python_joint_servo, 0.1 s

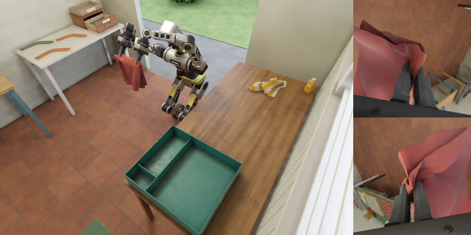R joints 128 40 -73 88 -94 104 137, 482 -208 390, 67 -1 -74, -74 0 -67, 7. L joints 156 -1 -118 66 -55 76 147, 481 -31 390, 67 0 -75, 75 1 67, 8. Torso joints 233. Base. Camera 1234 1017 1180, -49 -46 -74, -64 77 -5
right.servo_j([2.229, 0.696, -1.278, 1.539, -1.642, 1.819, 2.393])
right.gripper.move(0.007)
left.servo_j([2.724, -0.025, -2.066, 1.148, -0.961, 1.333, 2.566])
left.gripper.move(0.008)
torso.move(0.233)
base.move(0.000, 0.000, 0.000)

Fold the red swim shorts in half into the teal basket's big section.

right.servo_j([2.230, 0.694, -1.279, 1.539, -1.643, 1.821, 2.396])
right.gripper.move(0.005)
left.servo_j([2.726, -0.022, -2.065, 1.150, -0.962, 1.332, 2.564])
left.gripper.move(0.006)
base.move(0.000, 0.000, -0.027)
